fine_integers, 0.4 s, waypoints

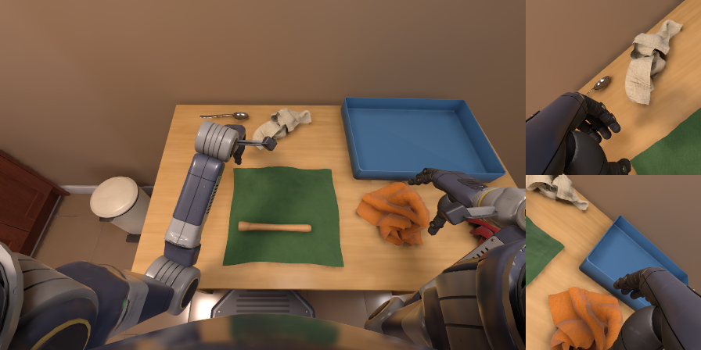R 304 -361 1036, 0 0 -100, 100 0 0, 96, tips 15 -12 123, 21 106 124, 4 106 125, -13 107 122, -28 104 102. L 496 67 961, 2 0 -100, -100 4 -2, 34, tips 15 -22 125, 21 -72 126, 4 -71 125, -12 -72 122, -28 -74 109. Base. Head 0 60. Camera 99 -1 1522, 50 0 -87, 0 -100 0
30402,-36144,103587,-22193,-22202,9,9600,1493,-1202,12307,2112,10563,12425,394,10631,12533,-1255,10667,12163,-2816,10435,10224,49596,6748,96105,-21644,22596,-196,3417,1502,-2207,12458,2112,-7161,12571,369,-7087,12514,-1224,-7166,12198,-2763,-7391,10935,0,0,0,0,10449

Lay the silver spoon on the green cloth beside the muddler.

30391,-36143,103589,-22199,-22208,6,9600,1492,-1200,12307,2112,10562,12425,393,10631,12533,-1256,10666,12164,-2816,10434,10224,64107,11862,94228,-21762,22118,-704,3464,1513,-2216,12460,2112,-7187,12567,372,-7094,12510,-1221,-7084,12192,-2804,-7328,10939,-25,11,1,-6,10446
